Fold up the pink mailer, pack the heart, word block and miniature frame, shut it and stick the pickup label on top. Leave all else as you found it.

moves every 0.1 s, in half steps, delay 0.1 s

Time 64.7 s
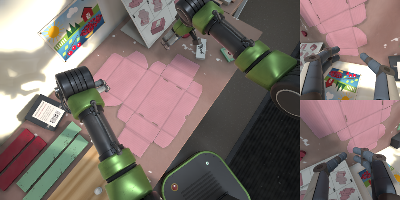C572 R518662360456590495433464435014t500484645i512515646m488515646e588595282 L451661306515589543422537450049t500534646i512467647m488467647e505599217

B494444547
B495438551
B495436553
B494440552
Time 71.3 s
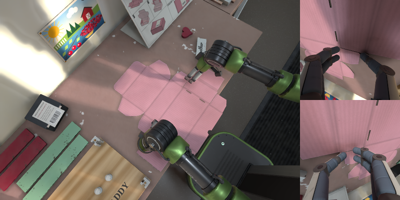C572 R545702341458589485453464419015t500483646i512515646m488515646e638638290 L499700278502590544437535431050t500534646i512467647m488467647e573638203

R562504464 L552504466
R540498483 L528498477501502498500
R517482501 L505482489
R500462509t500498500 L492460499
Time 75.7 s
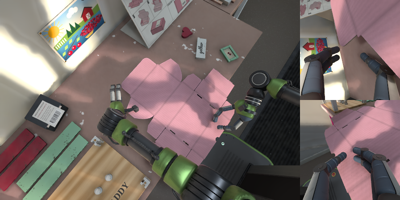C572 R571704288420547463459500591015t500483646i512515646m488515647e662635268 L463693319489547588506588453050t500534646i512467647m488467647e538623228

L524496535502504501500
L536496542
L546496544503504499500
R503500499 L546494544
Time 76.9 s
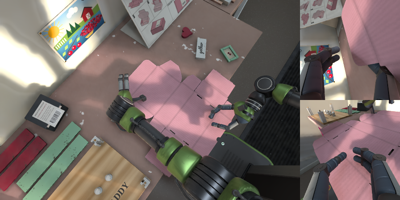C572 R564699291408536485483497598015t500483646i512515646m488515646e668633264 L471692330491545589505589455050t500534646i512467647m488467647e539621232

R446494522499566532500
R452500520498562530500 L504496495
R468516514498546519500
R484534506 L504496495
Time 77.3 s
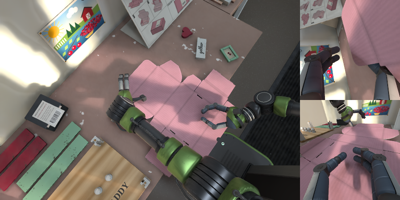C572 R554697295404519519519499598015t500483646i512515646m488515646e675633271 L471692330491545589505589455050t500534646i512467647m488467647e539621232

R496544500
R499544497 L506492496502502501500
R502534496 L510474491504508502500
R502522496 L514452489506516501500
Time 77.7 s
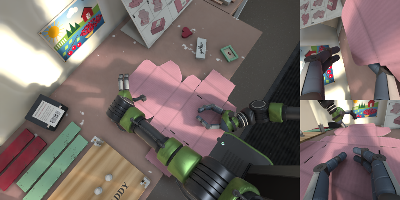C572 R552702297406515530530500595015t500483646i512515646m488515647e672634277 L471692330492545589505589455050t500534646i512467647m488467647e539622232

L516436483508522501500
L520428480511526500500
L526420474511530500500t500499499
L533412469513534499500
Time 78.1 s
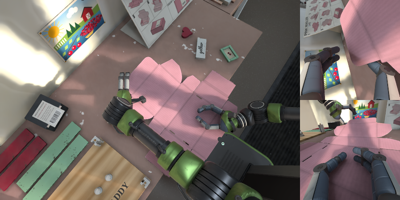C572 R552703297405513530530499595015t500483646i512515646m488516646e671635277 L474683328500542591500591458050t500535646i512467647m488467647e541624229

Rm500500501 L538406462514536497500
L545406457514536497500
L551410453515534496500
L554418452515534496500
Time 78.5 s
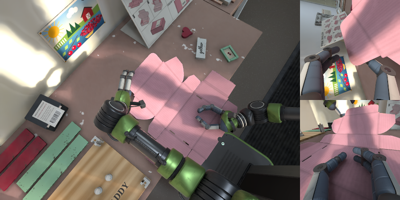C572 R552703297405513530530499595015t500483646i512515646m488515646e671635277 L480668323518535592493594466050t500534645i512467647m488467647e543626224

L540442463
Rm500500501 L522470479505514498500
L510488491503506499500
Lt500499500
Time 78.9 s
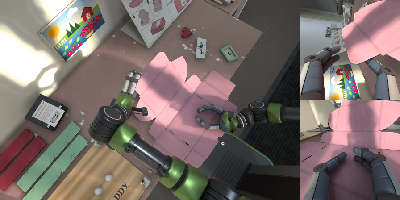C572 R552703297405513530530499595015t500483646i512515646m488516646e671635277 L487657317531529591490596473050t500534645i512467647m488467647e545628221

hold
hold
L530474476503512499500
L560448452508524497500
L587434431511530496500t500499501
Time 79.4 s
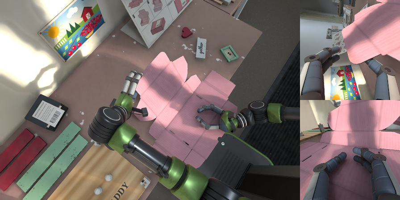C572 R552703297406513530530499595015t500483646i512515646m488515646e671635277 L488656316534528590490596474050t500534645i512467647m488467647e545629220

Rm500500502 L599436419511530494500
L607446411511528494500
L610458408510526491500t500499500
L613474406510526493500
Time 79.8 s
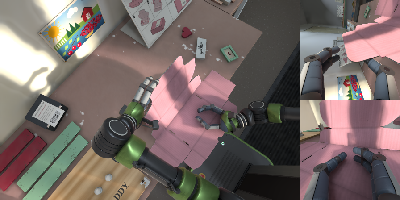C572 R552703297406513530530499595015t500483646i512515646m488515647e671635277 L503645304548522585488598481050t500534646i512467647m488467647e553633213

L613490406507524494500
Rm500501501 L615506406503520497500
L615520406498516499500
Rm500501500 L614534408497514501500t500501500
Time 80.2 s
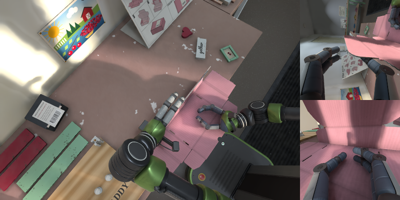C572 R552703297405513530530499595015t500483646i512515646m488515647e671635277 L521642289559517579489598486049t500533646i512467647m488467647e566637204

L613546412494512504500
L609562417490512507500
L605574424485512513500
L600586432479512519500t500501499
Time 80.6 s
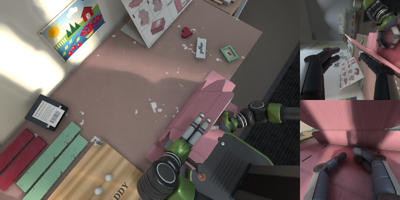C572 R552703297405513530530499595015t500483646i512515646m488516646e671635277 L540648274564521574486598484049t500534646i512467647m488467647e584638195

L591590442474512524500
L564570458479510519500
L531536479490506509500
L481482509505498493500
